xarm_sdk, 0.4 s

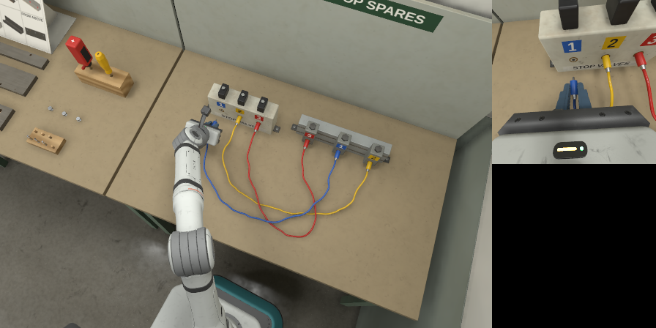R 656 338 68, 67 6 -74, 10 -99 1, 13. Camera 185 -40 1250, 31 17 -93, 46 -89 0
arm.set_servo_cartesian([656.5, 338.0, 67.6, 179.4, -42.0, 6.2])
arm.set_gripper_position(104)

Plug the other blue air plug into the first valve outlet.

arm.set_servo_cartesian([664.2, 337.7, 68.3, 179.4, -42.0, 6.3])
arm.set_gripper_position(3)
